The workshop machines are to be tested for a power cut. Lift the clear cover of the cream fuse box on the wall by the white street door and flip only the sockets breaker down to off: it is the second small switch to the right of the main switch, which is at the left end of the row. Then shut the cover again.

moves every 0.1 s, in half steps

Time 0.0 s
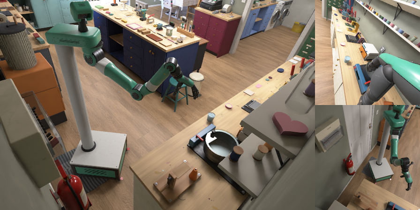C541 R564705520500600500600500492119t521486652i530630654m506630655

hold
R495500494496504498500
R486500483490510497500
R475498472481516494500
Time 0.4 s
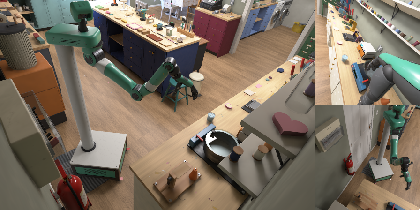C541 R562705517502600495599498487119t521486652i530630654m506630655

R468498465477520492500
R462498459475522492500
R456498456473524491500
R449496455473526491500
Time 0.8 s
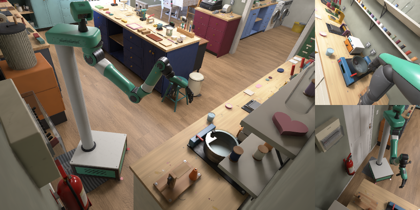C541 R554704507507597475595486471119t521486652i530630654m506630655

R447494455475526490500
R445494451475526490500
R441494449475526492500
R437494450475526492500
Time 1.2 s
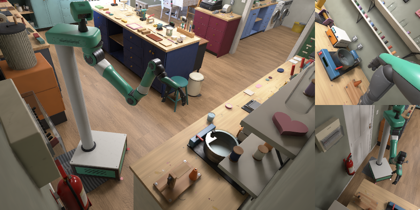C541 R541702496507590457586473458119t521486652i530630654m506630655

R435494448475526490500
R432492446475526492500
R431492446477528492500
R431492446477528492500
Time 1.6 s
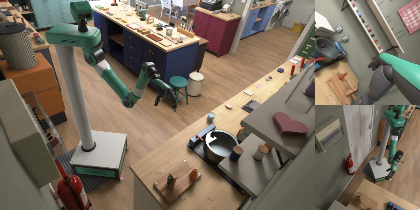C541 R526700484504581441574458447119t521486652i530630654m506630655

R430490444477526494500
R430488444477526494500
R431490446479528494500
R431490446479528494500
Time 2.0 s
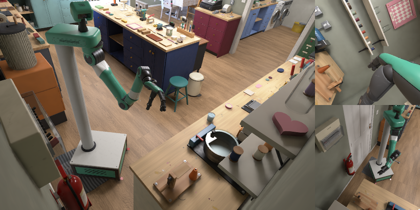C541 R510697471495571430560446441119t521486652i530630654m506630655

R432488444479526494500
R432488444477526494500
R432488442477528494500
R432488442479528494500
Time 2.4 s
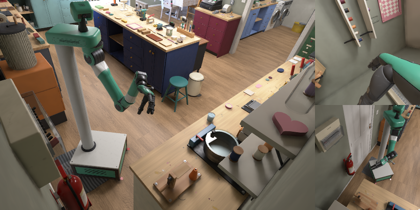C541 R495694458483560422545434440119t521486652i530630654m506630655

R432490442479528494500
R432490440477526494500
R434490438477526494500
R434490436480528496500
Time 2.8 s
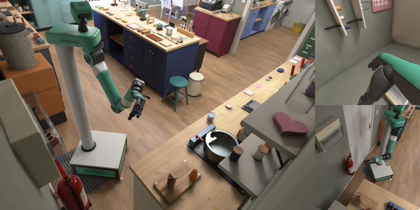C541 R479691445470548418530423444119t521486652i530630654m506630655

R432490436478528496500
R431492434475526494500
R431492434476524496500
R431492430476524496500
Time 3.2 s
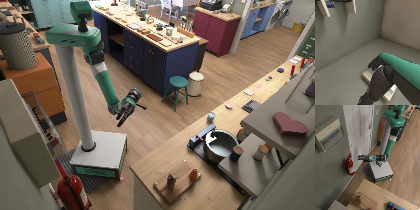C541 R463689430455535418517413453119t521486652i530630654m506630655

R431492428476524496500
R429492429476522498500
R429492429476520500500
R427492429476518500500
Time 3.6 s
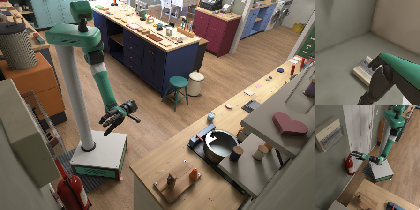C541 R447687415442522422509406468119t521486652i530630654m506630655

R427490429474516501500
R427488429474514503500
R427488429476512504500
R425486431476510504500
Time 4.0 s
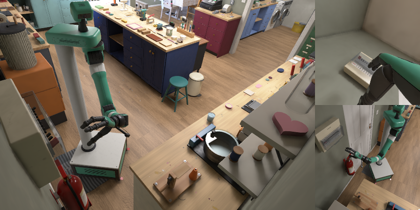C541 R430683399433506426508401485119t521486652i530630654m506630655

R425486433475508506500
R436486444479506508500
R452488456484502506500
R471492475490500503500
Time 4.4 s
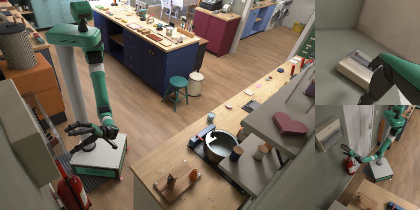C541 R417680388431492428512401499119t521486652i530630654m506630655

R489496491
R498500500
hold
hold
Ri499500500m500498500
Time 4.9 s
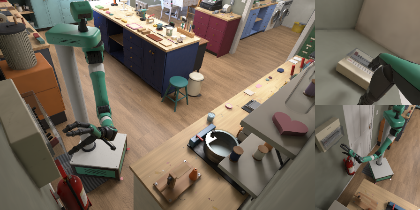C541 R416680387431491428513401500119t521486652i530630654m506630655

Ri497500500m500476498
Ri494500500m500446482
Ri493500499m502435454
Rm503454449
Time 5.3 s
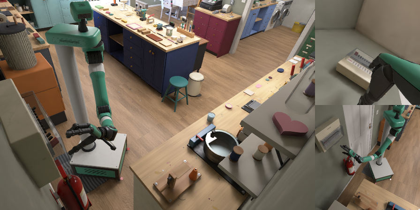C541 R416680387431491428513401500094t521486652i524628653m506573633

Rm502481465
hold
Rm500498492
Rm500500494
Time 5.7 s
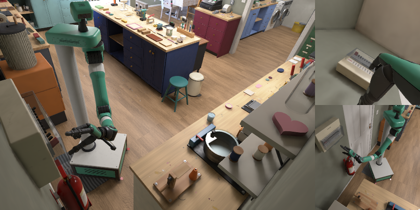C541 R416680387431491428513401500083t521486652i522626654m508554597

R493494487
R481484466500502500500
R465482453
R455484454
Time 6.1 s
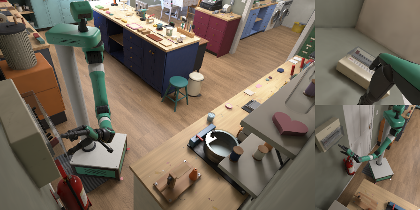C541 R412677381430491429513401500083t521486652i522626654m508555593

R460482464
R476476478
R493472493
R504474504
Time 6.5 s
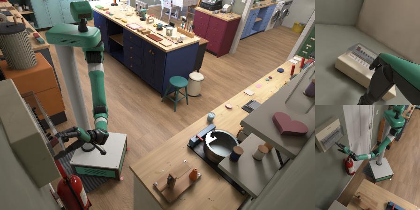C541 R406673376430491429513401500083t521486652i522626654m508555593

R515478513
R520482518
R526480524i500511497
R531474527i499516495
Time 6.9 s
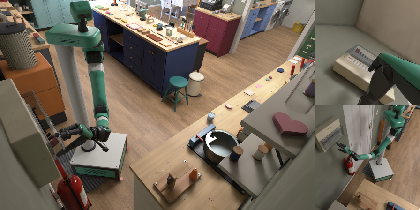C541 R409670378430493429512401498078t521486652i522614657m508555593

R540462534498500500500i499522493
R542462538502500498500i500514495
R542452538504500498500
R544438538504500496500
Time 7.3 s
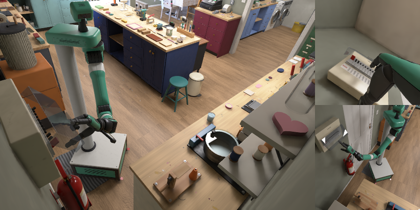C541 R418661386430494429511401497089t521486652i522636650m508555593

R537424533503500494500i500501500
R533416527505500493500i500499501
R524414520509500491500i500497501
R515416513511500487500i499498501
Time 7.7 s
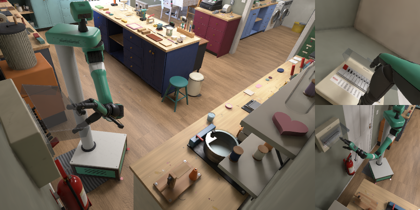C541 R425644392430502429505400492087t521486652i522633651m508555593

R507424507511500485500i499498501
R500438502511500487500
R500460500507498491500i500499500
hold
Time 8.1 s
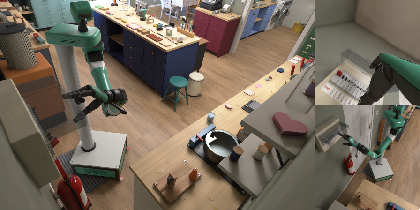C541 R426632393431514429496401485085t521486652i521629653m508555593

R500498502500500500500
R500500500i500503499
hold
R503508490502500498500
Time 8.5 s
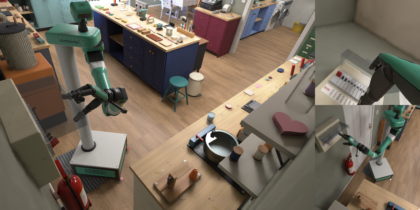C541 R426631393431514429496401485084t521486652i521627654m508555593

R510520475506500495500
R514526456507500491500
R513526443511502487500
R506524435513502487500
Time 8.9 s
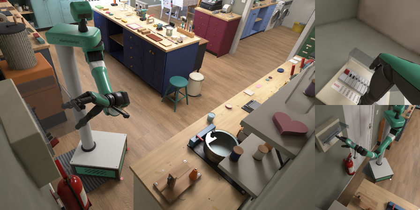C541 R428637384431522431489403479084t521486652i521627654m508555593

R499518432511500487500
R492512438509498487500
R485508447507498491500
R480506462505498493500
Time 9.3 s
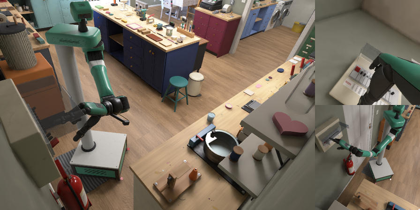C541 R427640371433533433481406473084t521486652i521627654m508555593

R479504474
R485500487
hold
hold
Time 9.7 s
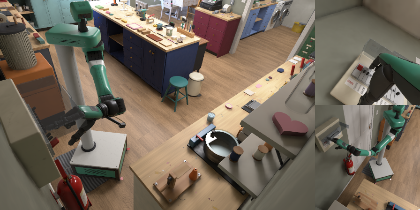C541 R424641367434534433480406472084t521486652i521627654m508555593

R500500500
hold
R498502498
R491512493
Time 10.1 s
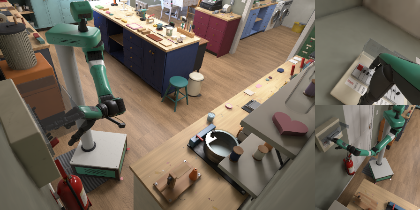C541 R423641367434534433480406472084t521486652i521627654m508555593

R487522487
R491526491
R500526498
R502528502
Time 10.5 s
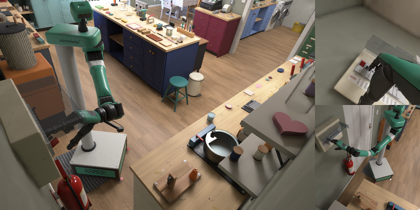C541 R422646365434534433480406472087t521486652i521633652m508555593

R504534502
R506538499i500495502
R504534500i500494502
R502518500i501494502
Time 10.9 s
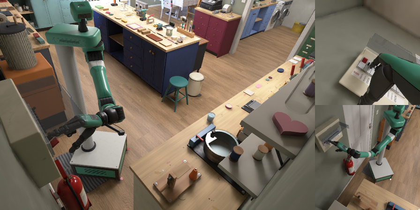C541 R423652366434533433480406473089t521486652i521637650m508555593

Ri501490504
R502508498i501487505
Ri501486505
R504506502i501485505
